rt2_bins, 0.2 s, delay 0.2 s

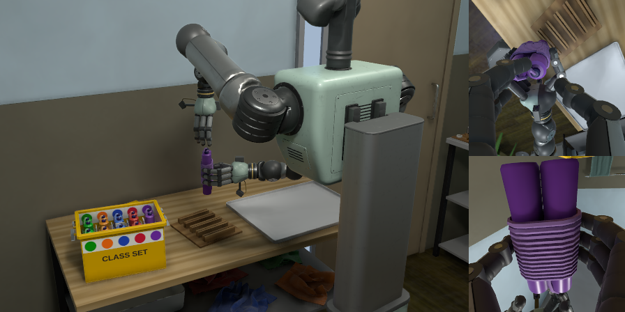R 589 76 289, 57 82 -1, -82 57 0, 67, tips 0 -44 145, 23 41 146, 0 41 146, -23 41 146. L 621 58 410, -3 2 -100, 71 -70 -4, 51, tips 0 18 144, 23 -26 147, 0 -51 148, -23 -52 148. Base. Camera -846 928 963, 78 -53 -35, -56 -83 -1

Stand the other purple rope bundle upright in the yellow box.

0 128 128 128 128 128 128 149 128 128 128 128 128 128 128 128 128 128 128 128 128 128 128 128 128 128 122 128 128 128 128 128 128 128 125 128 128 128 128 128 128 128
